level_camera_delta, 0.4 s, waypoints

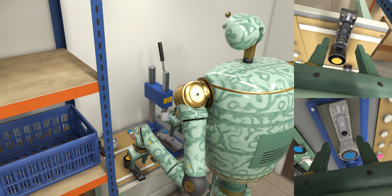R 151 838 1194, -18 96 21, -81 -2 -59, 52. L -46 864 979, -14 96 24, -85 0 -53, 52. Base. Camera 930, 0 47 88, 100 0 0

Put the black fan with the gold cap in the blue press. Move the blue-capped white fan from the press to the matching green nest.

R495508496500502497500 L500500500 B500500500
